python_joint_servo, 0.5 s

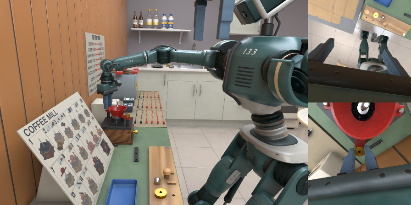R joints 94 40 -110 53 -77 79 -134, 591 -379 911, 0 0 -100, 58 82 0, 21. L joints 145 53 -104 101 -51 113 -128, 350 261 1249, 0 0 -100, 0 -100 0, 110. Torso joints 389. Base. Camera 533 688 1224, -16 -95 -26, -99 16 3
right.servo_j([1.644, 0.706, -1.914, 0.930, -1.347, 1.370, -2.333])
right.gripper.move(0.021)
left.servo_j([2.531, 0.923, -1.817, 1.756, -0.892, 1.976, -2.237])
left.gripper.move(0.110)
torso.move(0.389)
base.move(0.000, 0.000, 0.000)

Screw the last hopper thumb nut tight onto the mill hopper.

right.servo_j([1.647, 0.702, -1.927, 0.925, -1.336, 1.365, -1.576])
right.gripper.move(0.000)
left.servo_j([2.530, 0.922, -1.817, 1.755, -0.892, 1.975, -2.237])
